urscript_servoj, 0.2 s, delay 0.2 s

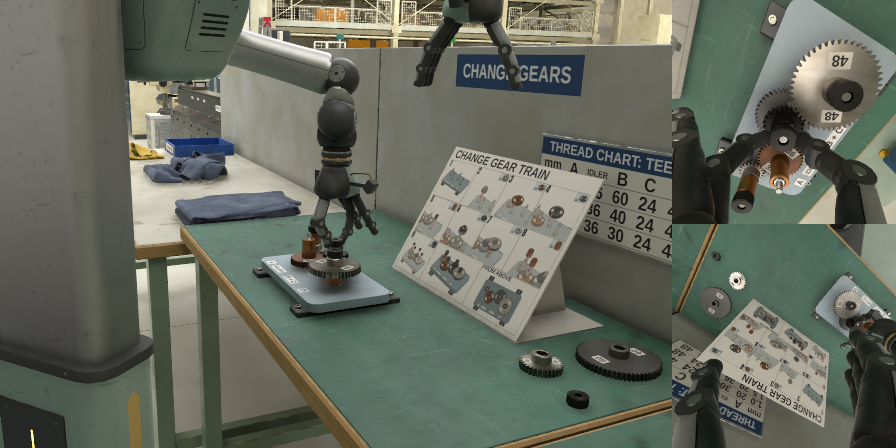R joints -5 122 11 130 -71 27 49, 376 -398 422, 0 0 -100, 0 100 0, 126, tips 0 -75 145, 23 74 147, 0 74 147, -23 74 147. L joints 70 -12 -100 65 -76 -15 148, 443 -137 104, 0 0 -100, -95 32 0, 22, tips 0 20 144, 23 -93 138, 0 -20 146, -23 -95 135. Torso joints 938. Base. Camera -683 -658 450, 88 41 -25, 42 -91 2
servoj([-0.0877, 2.1360, 0.1929, 2.2616, -1.2475, 0.4770, 0.8510]) # right
rq_move(0) # right
set_thumb([0.000, -0.075, 0.145]) # right
set_index([0.023, 0.074, 0.147]) # right
set_middle([0.000, 0.074, 0.147]) # right
set_ring([-0.023, 0.074, 0.147]) # right
servoj([1.2258, -0.2090, -1.7445, 1.1298, -1.3300, -0.2683, 2.5757]) # left
rq_move(210) # left
set_thumb([0.000, 0.020, 0.144]) # left
set_index([0.023, -0.093, 0.138]) # left
set_middle([0.000, -0.020, 0.146]) # left
set_ring([-0.023, -0.095, 0.135]) # left
set_torso([0.938])
set_base([0.000, 0.000, 0.0000])

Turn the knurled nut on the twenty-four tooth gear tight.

servoj([-0.0870, 2.1348, 0.1920, 2.2636, -1.2474, 0.4752, 0.8521]) # right
servoj([1.3242, -0.2335, -1.8980, 1.1726, -1.2278, -0.1244, 1.8321]) # left
rq_move(240) # left
set_thumb([0.000, 0.002, 0.137]) # left
set_index([0.023, -0.088, 0.141]) # left
set_middle([0.000, 0.010, 0.132]) # left
set_ring([-0.023, -0.084, 0.142]) # left
set_base([0.000, 0.000, 0.0001])
